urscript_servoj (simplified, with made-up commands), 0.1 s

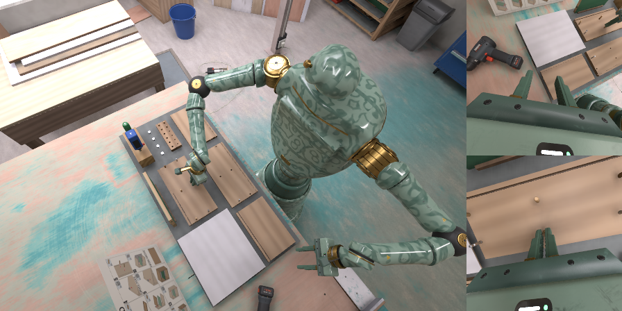R joints 80 38 -105 93 80 -73 91, 518 -206 56, 26 -3 -96, -8 -100 1, 6. L joints -31 81 32 130 101 -60 10, 407 324 246, 49 -41 -77, -64 -77 1, 45. Torso joints 371. Base. Camera 665 216 1183, -30 -33 -89, -78 62 4
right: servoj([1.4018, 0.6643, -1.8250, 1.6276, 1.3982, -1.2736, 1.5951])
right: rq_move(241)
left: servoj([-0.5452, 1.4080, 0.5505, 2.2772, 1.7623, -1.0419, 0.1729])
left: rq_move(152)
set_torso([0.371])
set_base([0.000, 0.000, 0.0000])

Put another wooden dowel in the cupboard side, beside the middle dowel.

right: servoj([1.4003, 0.6629, -1.8252, 1.6259, 1.3957, -1.2726, 1.5956])
right: rq_move(255)
left: servoj([-0.5452, 1.4074, 0.5507, 2.2771, 1.7632, -1.0421, 0.1723])
set_base([0.000, 0.000, -0.0001])
